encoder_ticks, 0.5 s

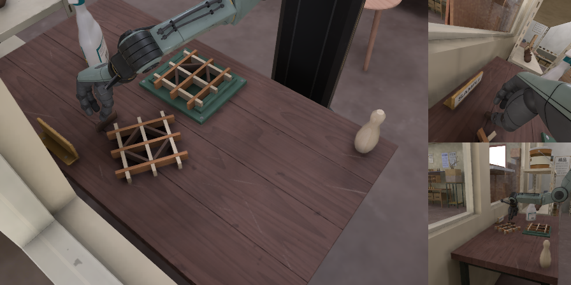R joints 17 22 68 -39 -73 89, 643 -298 62, 22 -8 -97, -11 -99 6, 18, tips 20 37 148, 31 74 150, 8 75 150, -14 48 80. Torso joints 719. Base. Camera 1016 297 777, -50 -33 -80, -53 85 -2
2242,2302,2818,1605,1222,3063,18,20,37,148,31,74,150,8,75,150,-14,48,80,719,0,0,2048

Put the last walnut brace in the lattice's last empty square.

2242,2304,2790,1599,1244,3081,19,19,37,148,31,74,150,8,74,150,-14,48,80,719,0,0,2048
